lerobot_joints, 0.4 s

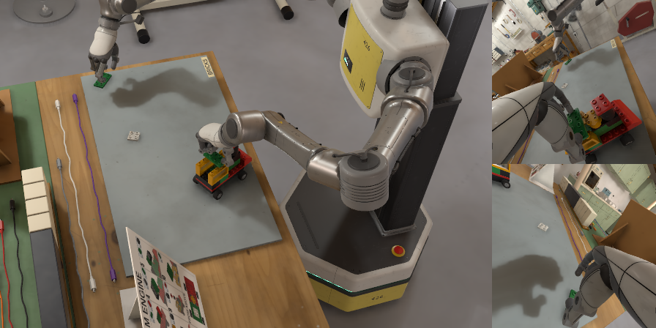R joints 67 55 -60 63 105 -57 -37, 791 -344 60, 0 1 -100, 63 78 1, 30, tips 14 18 123, 16 83 124, 6 47 80, -11 43 71. L joints 86 69 -90 128 74 -38 26, 574 122 126, 0 0 -100, -52 85 0, 28, tips 15 -19 122, 17 -80 123, 7 -48 68, -11 -46 61. Torso joints 601. Base. Camera 900 1288 1518, -22 -61 -76, -96 29 4
{"right_j1.pos": 67.3, "right_j2.pos": 54.9, "right_j3.pos": -60.5, "right_j4.pos": 63.4, "right_j5.pos": 105.3, "right_j6.pos": -57.5, "right_j7.pos": -36.9, "right_grip.pos": 29, "right_thumb_x.pos": 14.4, "right_thumb_y.pos": 18.5, "right_thumb_z.pos": 122.6, "right_index_x.pos": 16.5, "right_index_y.pos": 82.8, "right_index_z.pos": 123.7, "right_middle_x.pos": 6.2, "right_middle_y.pos": 46.6, "right_middle_z.pos": 80.4, "right_ring_x.pos": -10.8, "right_ring_y.pos": 43.1, "right_ring_z.pos": 71.0, "left_j1.pos": 85.8, "left_j2.pos": 69.2, "left_j3.pos": -89.7, "left_j4.pos": 127.6, "left_j5.pos": 74.1, "left_j6.pos": -37.7, "left_j7.pos": 26.2, "left_grip.pos": 27, "left_thumb_x.pos": 14.5, "left_thumb_y.pos": -19.4, "left_thumb_z.pos": 122.4, "left_index_x.pos": 16.7, "left_index_y.pos": -79.9, "left_index_z.pos": 123.3, "left_middle_x.pos": 7.1, "left_middle_y.pos": -48.2, "left_middle_z.pos": 68.0, "left_ring_x.pos": -10.7, "left_ring_y.pos": -46.2, "left_ring_z.pos": 60.5, "t1.pos": 600.8, "forward.pos": 0.0, "left.pos": 0.0, "turn_left.pos": 0.0}

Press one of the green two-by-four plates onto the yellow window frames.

{"right_j1.pos": 68.6, "right_j2.pos": 49.1, "right_j3.pos": -57.6, "right_j4.pos": 47.4, "right_j5.pos": 106.8, "right_j6.pos": -62.2, "right_j7.pos": -48.9, "right_grip.pos": 29, "right_thumb_x.pos": 14.3, "right_thumb_y.pos": 18.4, "right_thumb_z.pos": 122.6, "right_index_x.pos": 16.0, "right_index_y.pos": 83.4, "right_index_z.pos": 124.0, "right_middle_x.pos": 6.3, "right_middle_y.pos": 46.6, "right_middle_z.pos": 80.5, "right_ring_x.pos": -11.2, "right_ring_y.pos": 43.1, "right_ring_z.pos": 70.2, "left_j1.pos": 85.8, "left_j2.pos": 69.3, "left_j3.pos": -89.7, "left_j4.pos": 127.7, "left_j5.pos": 74.2, "left_j6.pos": -37.7, "left_j7.pos": 26.3, "left_grip.pos": 13, "left_thumb_x.pos": 14.6, "left_thumb_y.pos": -27.4, "left_thumb_z.pos": 121.1, "left_index_x.pos": 17.7, "left_index_y.pos": -71.8, "left_index_z.pos": 121.2, "left_middle_x.pos": 7.1, "left_middle_y.pos": -48.2, "left_middle_z.pos": 68.0, "left_ring_x.pos": -10.6, "left_ring_y.pos": -45.3, "left_ring_z.pos": 61.2, "t1.pos": 600.8, "forward.pos": 0.0, "left.pos": 0.0, "turn_left.pos": 0.0}
